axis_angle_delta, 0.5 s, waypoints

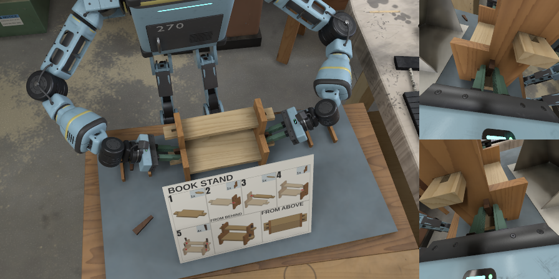R 504 -111 111, 0 91 -41, 100 0 0, 19. L 503 197 110, 0 -91 -41, -100 0 0, 17. Base. Camera 1063 -107 1227, -46 9 -88, 20 98 0

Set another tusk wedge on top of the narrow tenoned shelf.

right position: 0.0 -1.4 0.6; rotation: -0.85 0.53 0.00 0.5; gripper: 1.7
left position: 0.0 1.2 0.5; rotation: 0.96 0.24 -0.12 0.4; gripper: 1.7
base: 0.0 0.0 0.0
